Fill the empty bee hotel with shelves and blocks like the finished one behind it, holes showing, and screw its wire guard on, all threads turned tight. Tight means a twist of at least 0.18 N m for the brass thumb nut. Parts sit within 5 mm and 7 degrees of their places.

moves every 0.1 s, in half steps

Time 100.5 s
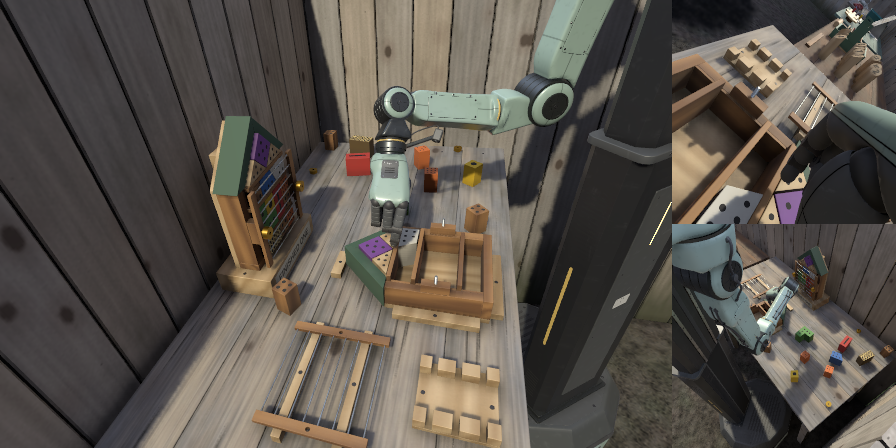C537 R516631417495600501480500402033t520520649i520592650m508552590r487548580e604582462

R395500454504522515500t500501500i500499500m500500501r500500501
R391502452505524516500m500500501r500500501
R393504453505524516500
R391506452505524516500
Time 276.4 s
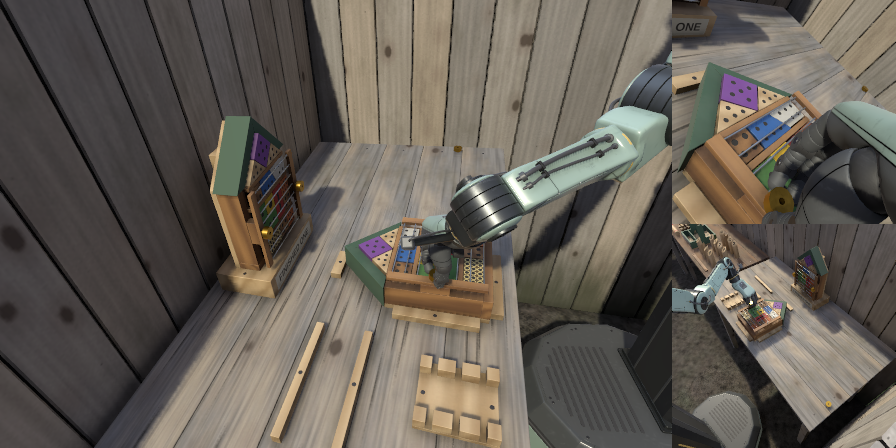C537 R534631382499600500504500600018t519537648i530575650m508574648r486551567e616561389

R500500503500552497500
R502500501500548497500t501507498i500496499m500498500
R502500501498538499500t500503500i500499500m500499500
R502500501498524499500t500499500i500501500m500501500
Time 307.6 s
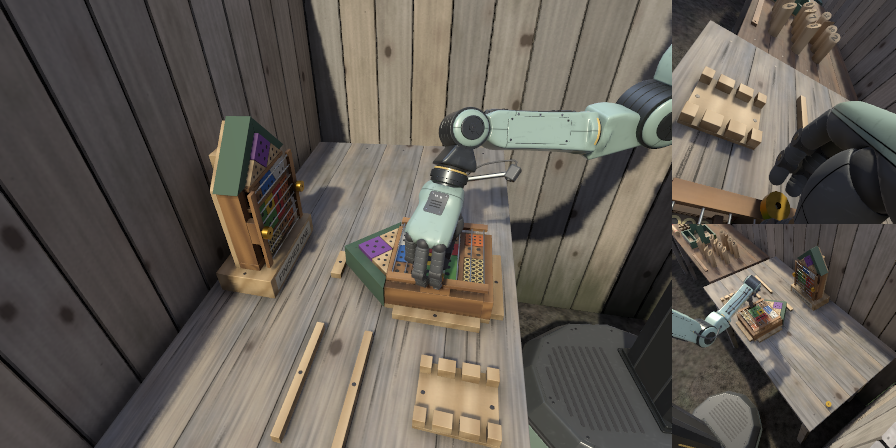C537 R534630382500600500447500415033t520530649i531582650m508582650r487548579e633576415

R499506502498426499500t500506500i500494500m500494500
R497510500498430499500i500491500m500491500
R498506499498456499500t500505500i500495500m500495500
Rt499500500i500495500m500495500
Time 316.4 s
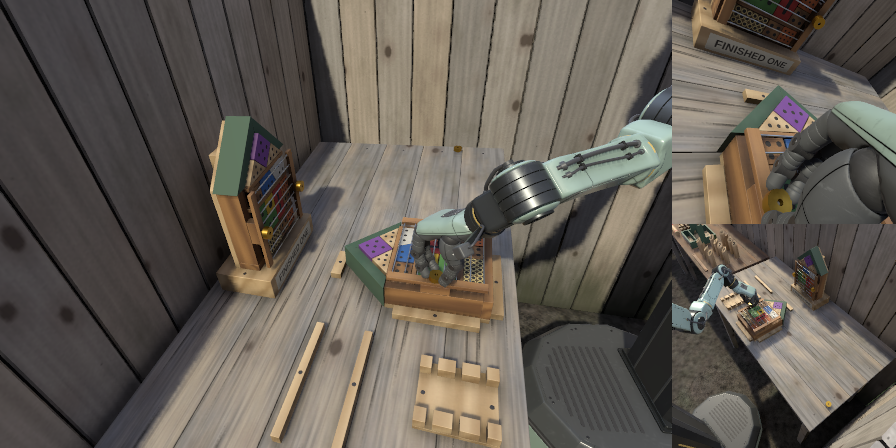C537 R534631382500600500451500587017t520538648i531574650m507574649r486552567e631573397

R500500503501576498500
R500500503501572498500
R502500501500568500500
R503500502500558500500
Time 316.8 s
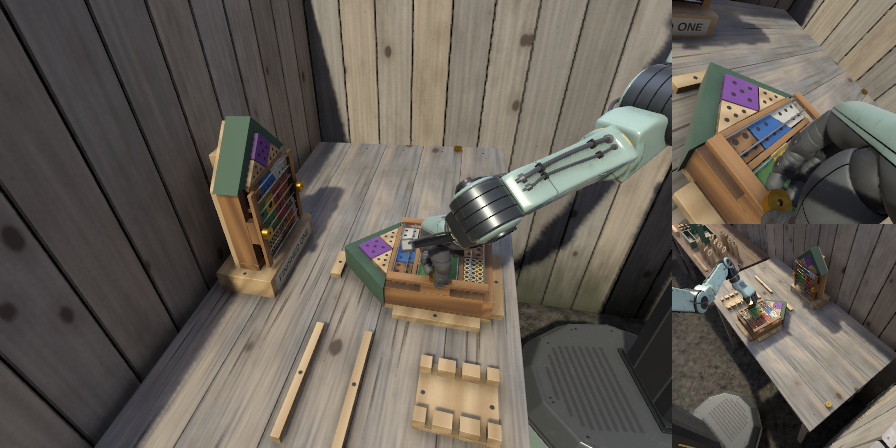C537 R534631382500600501503499600017t520538648i531573650m507574649r486552567e615561389

R500500503500548500500
R502500501498546499500t500516495m500494497
R503500502498540499500t500508498i499496499m500497499
R502500501500530497500t501500500i500501500m500501500
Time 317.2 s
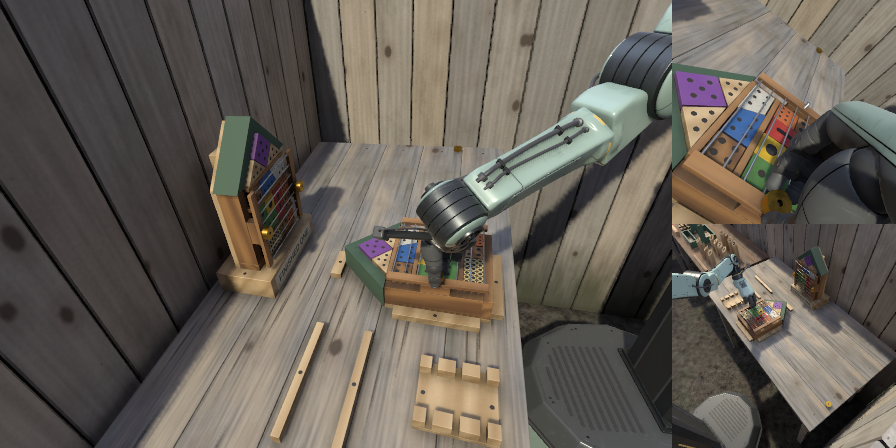C537 R534631382500600501534499594018t520536648i531573650m507574649r486552567e603548385

R502500501498510499500t500499500
R502498501498486499500i500501500m500501500
R502494501500472500500i500501500m500501500
R500494500499468502500t500500499i500502500m500502500
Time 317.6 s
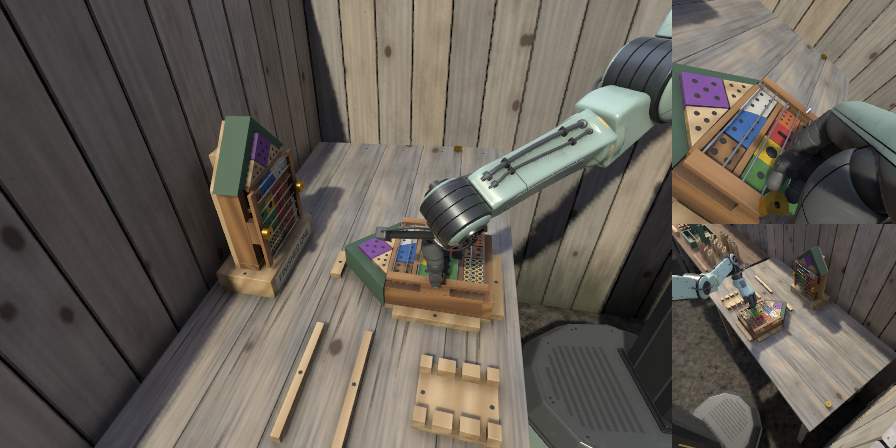C537 R534631382501600501527499596022t521534648i531575650m507575649r486552567e604550385

R500496500499464502500t500496500i500506500m500506500r500499501
R500498500500454500500t499495500i500507500m500506500r500498506
R500500500500444500500t499495501r501497508
R500500500500436500500t499498500r501497508
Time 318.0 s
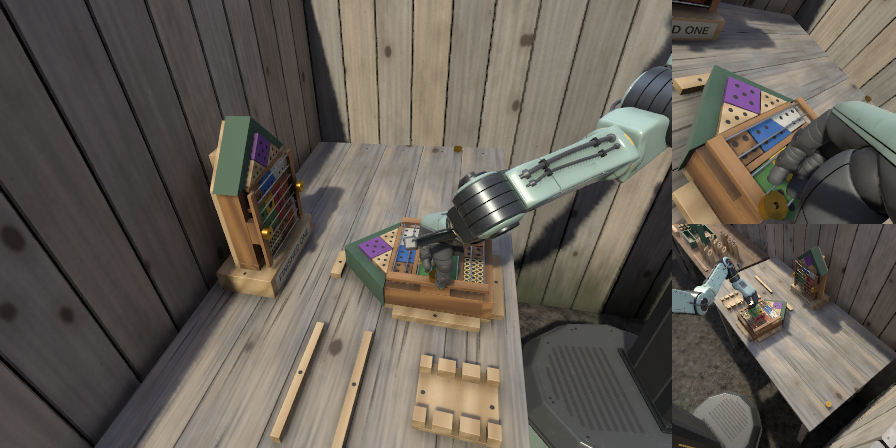C537 R534630382501600501487499599033t520529648i531582650m507581649r486549574e617562389

R501500498500428500500t499500500r500499506
R501502498499424502500t500501500m501501501r500500504
R500502500499422502500r500500503
R499500502500422500500
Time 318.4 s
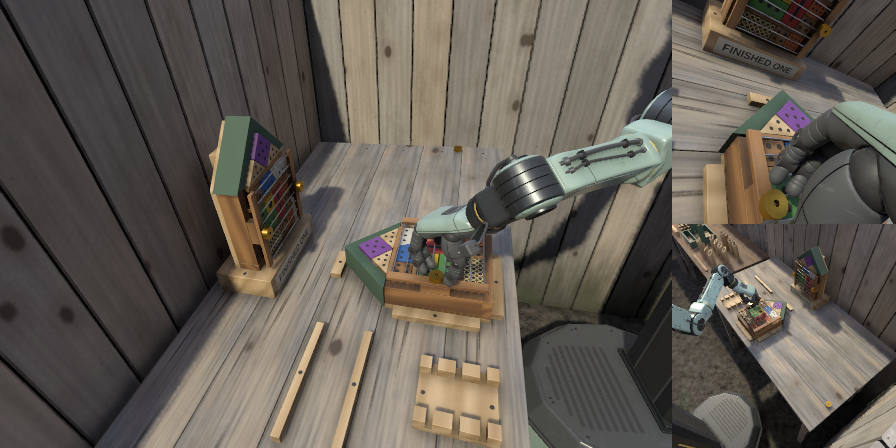C537 R534630382501600501434500575033t520530649i531582650m508582650r487548579e633574397

R499500502498424499500
R500500500497428500500
R500500500498432503500
R498500499499436502500
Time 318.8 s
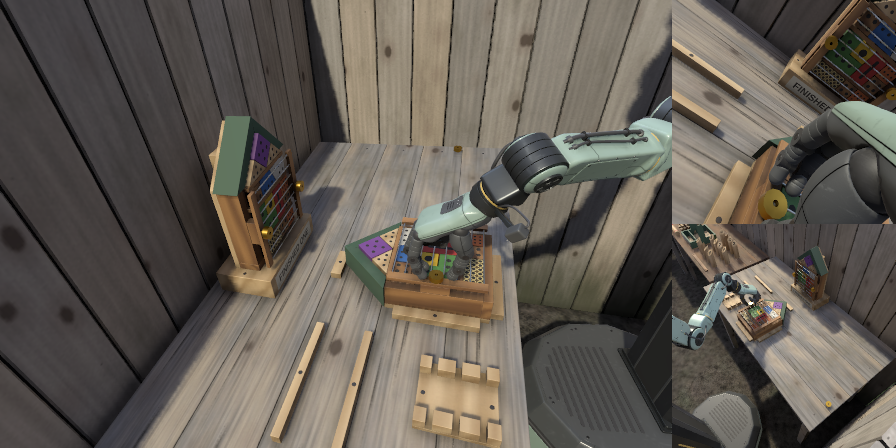C537 R534630382501600501407500537033t520530649i531582650m508582650r487548579e644579406

R498502499497438500500
R498502499497440500500
R500500500497442500500
R499500502498442499500
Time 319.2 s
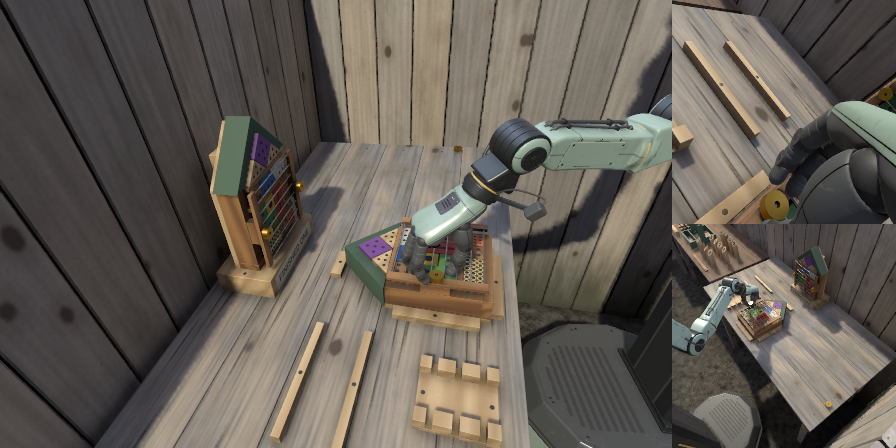C537 R534630382500600501401500486033t520530649i531582650m508582650r487548579e647581411

R499502502498442499500m500499500
R500504500498442499500t500503500i499496500m500495500
R500510500498442499500t500507500i499493500m500494500
R497510500498452499500t500510500i500493500m500494500
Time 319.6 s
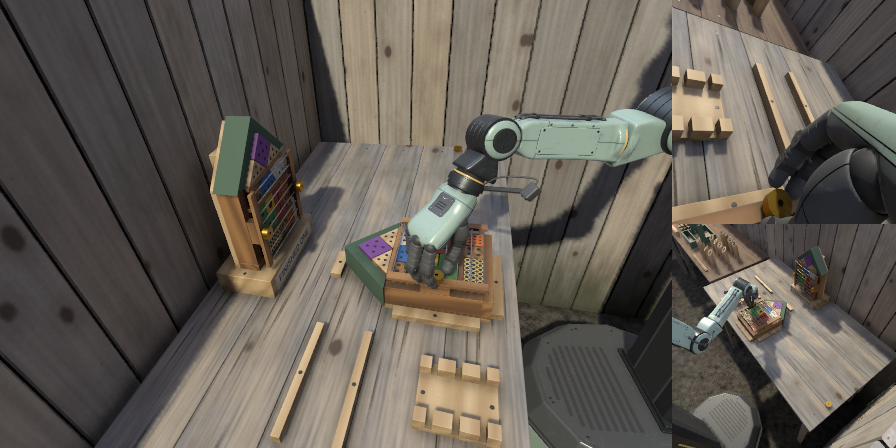C537 R534631382500600501416501445024t520534649i530577650m508578650r487548579e642579413

R497506500497474500500t500504500i500495500m500497500
R500502500t500499500i500499500m500498499
Rt500507498i499497499m499496498r500500499
Rt501515496i499494498m499493497r500500496
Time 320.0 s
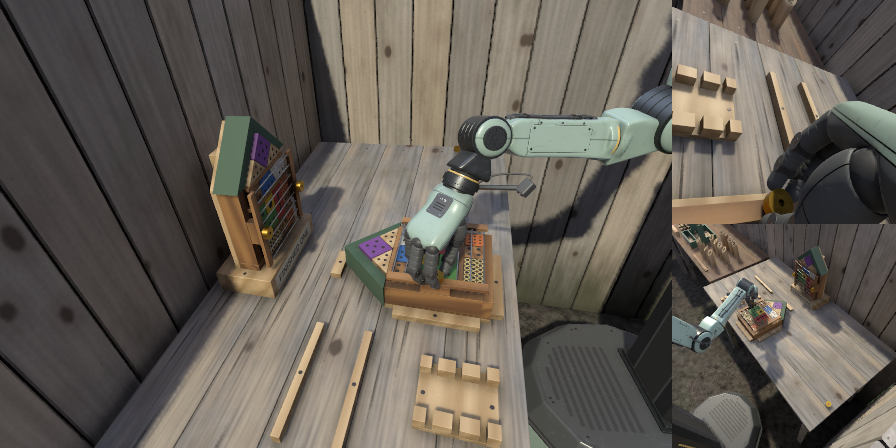C537 R534632382500600500421500439020t520536649i530574650m508576650r487548579e640579414

Rt501517495i499493498m499492497
Rt501515495r500500496
R499502502501520498500t500516495i499493498m500492497r500500497
R497502500501544498500m500491497r500500497
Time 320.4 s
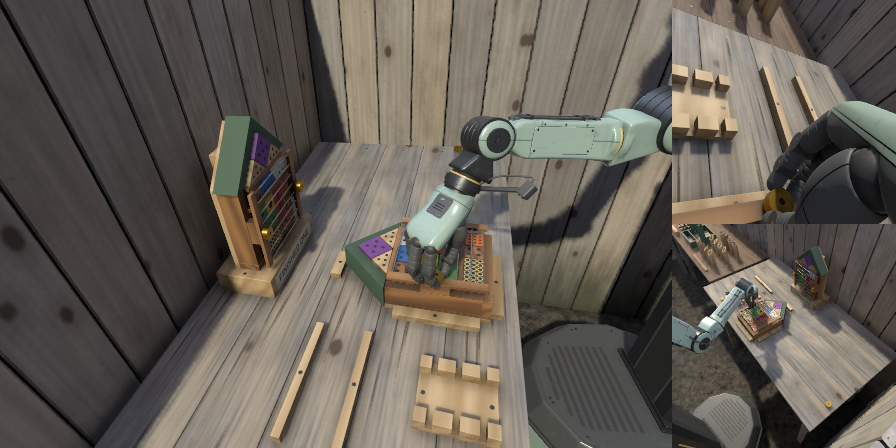C537 R534632382501600500414501448018t520537648i531574650m508575650r487548574e641579414

R497502500500556500500i499492498r500501497
R499502502500558500500t501517495r500501497
R499502502502558501500m500491497r500501497
R499504502502556501500r500501497
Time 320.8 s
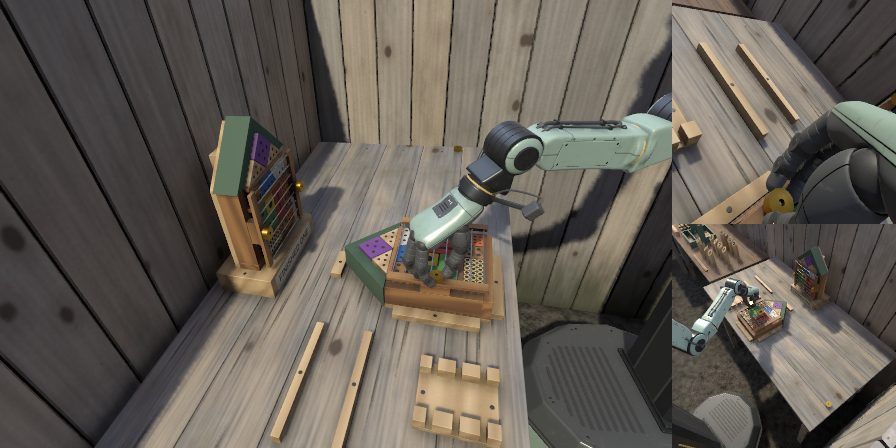C537 R534632382501600500401501484017t519537648i531573650m508575650r487549571e646580411

R499502502502556501500
R499502502503556500500
R499502502501556498500t503518495r500502499
R499502502501552498500
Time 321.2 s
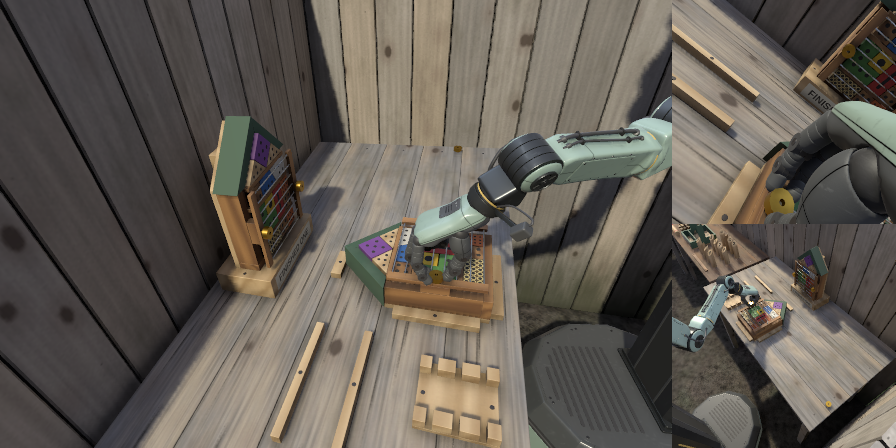C537 R534632382501600500405501531017t517537648i531572649m508575650r487551568e645580407

R499502502503550500500
R500502503502548501500t506518495r500500499
R500502503500548500500
R499502504501548498500
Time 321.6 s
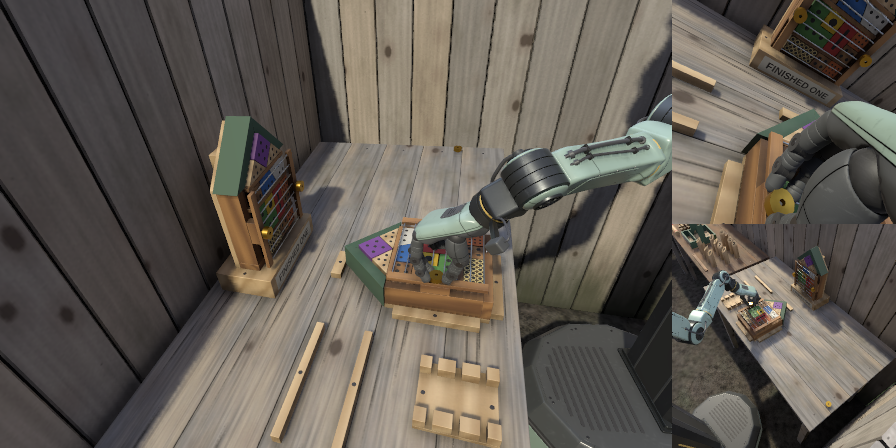C537 R534632381500600500422500563017t516538648i531572649m508575650r487552567e640577403

R499502504501548498500
R500502503501548498500t509518495m499490496
R502502504500548497500
R502502504500548497500
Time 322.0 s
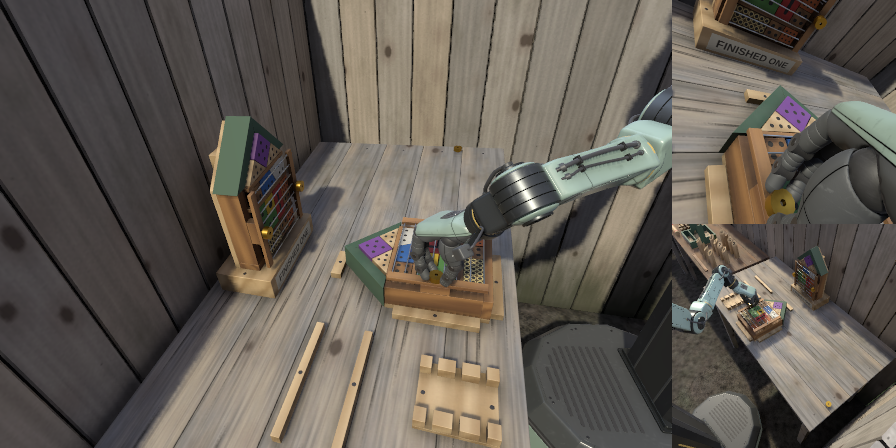C537 R534632381500600500449500586016t515538648i532571649m508575650r487552567e631573397

R502502504501550498500t511518495
R502502504501550498500
R504502505500550497500
R504502505500550497500t513518495
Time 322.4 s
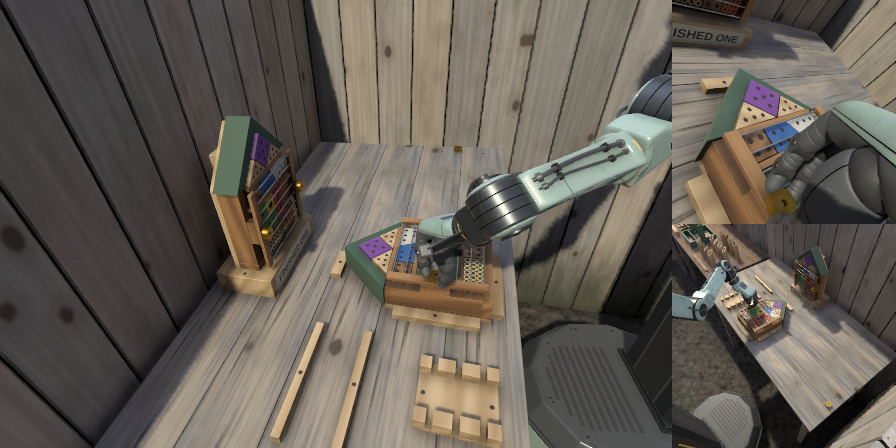C537 R533632381499600500482500598016t514538648i532571649m508575650r487552567e621566391

R505502504500542497500
R506502505500524497500t515519495i497495498
R506502505
Rt504517494
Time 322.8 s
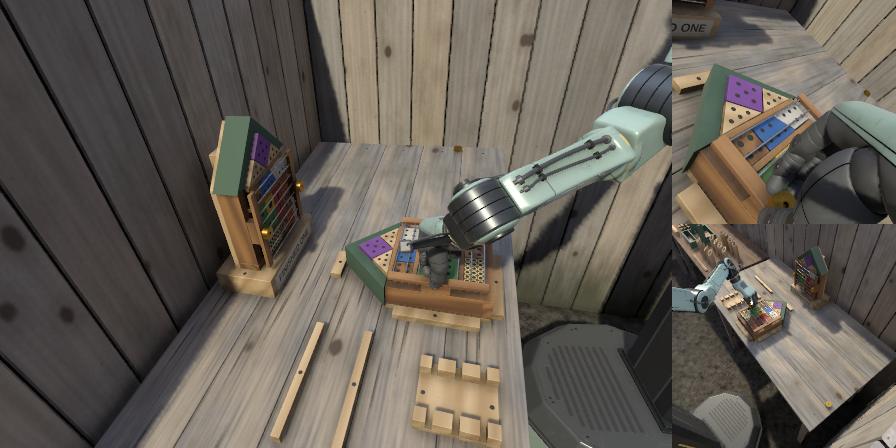C537 R533632382500600501497499600015t524539648i530570649m508576650r487552567e615560389

hold
Rt501516495
R502498501500500500500
hold
hold
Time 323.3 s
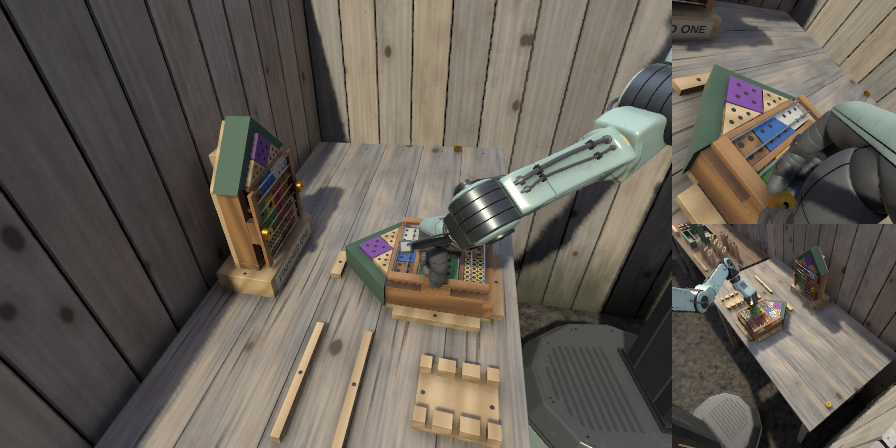C537 R533632382499600501496499600015t523539648i530570649m508575650r487552567e615560389

Rt500516495i500496499
R502500501500500500500
hold
hold
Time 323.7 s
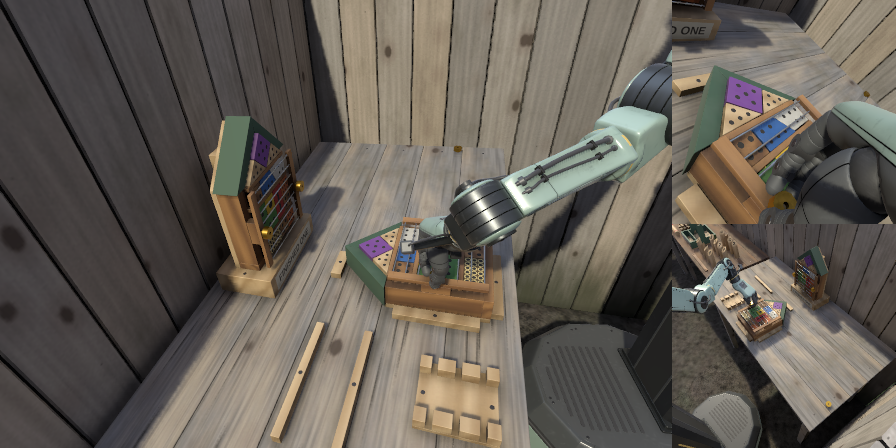C537 R533632382499600502496498600015t523539648i531570649m508576650r487552567e615560388

hold
Rt499513496i499497499m500491497
Rt500505499i500499500m500497499
Rt500499500i500501500m500501500
hold
Ri500501500m500501500
R500500500t500500499i500501500m500501500
Rt500498500i500503500m500503500
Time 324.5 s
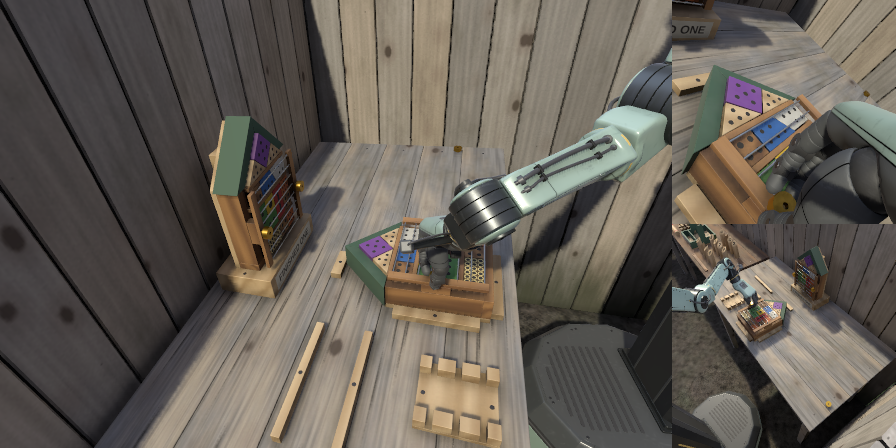C537 R533632382499600501496499600019t523536648i531572649m508577650r487552567e615560388

Rt499494500i500510500m500506500r500499503
Rt498492500i500510500r500497507
Rt497495501i500508501r500497509
Rr500498508
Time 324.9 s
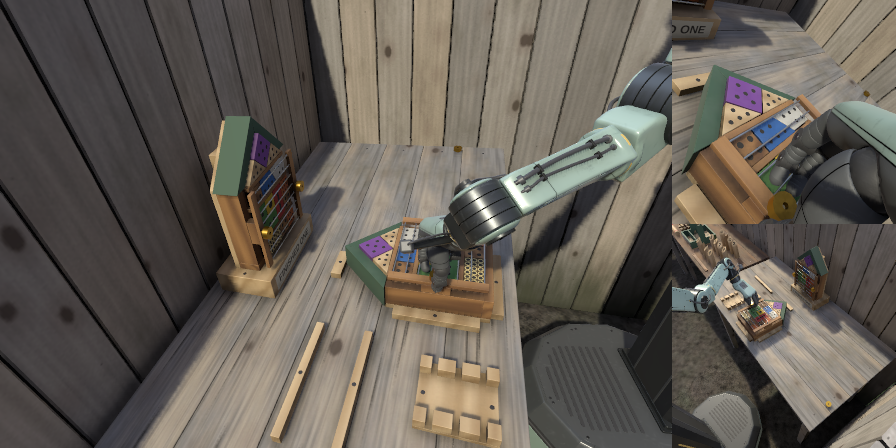C537 R533632382499600501496499600035t521529649i531582650m508583650r487548575e615560388

Rt498500500r500500505
Rr500500503
Rr500500502
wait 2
R503484500498502496500
